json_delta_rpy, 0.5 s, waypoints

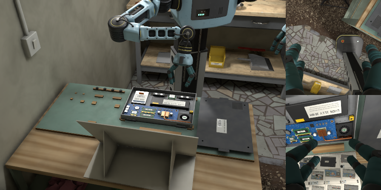R 400 -237 184, 31 -21 -93, 56 83 0, 55, tips 18 -36 131, 19 35 131, -19 35 131, -19 -35 131. L 414 270 288, 0 0 -100, 0 -100 0, 112, tips 19 66 131, 19 -66 131, -19 -66 131, -19 66 131. Base. Camera 1408 -623 925, -78 16 -60, 23 97 -3

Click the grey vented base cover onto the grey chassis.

{"right": {"position": {"x": 0.3, "y": 1.1, "z": 0.1}, "rotation": {"roll": 0.0, "pitch": -0.1, "yaw": 0.0}, "thumb": {"thumb_x": 0.0, "thumb_y": -0.4, "thumb_z": 0.0}, "index": {"index_x": 0.0, "index_y": -0.3, "index_z": 0.1}, "middle": {"middle_x": 0.0, "middle_y": -0.3, "middle_z": 0.2}, "ring": {"ring_x": 0.0, "ring_y": 0.1, "ring_z": 0.1}}, "left": {"position": {"x": 0.6, "y": 0.9, "z": -0.5}}, "base": {"forward": 60.3, "left": 96.6, "turn_left": -5.1}}
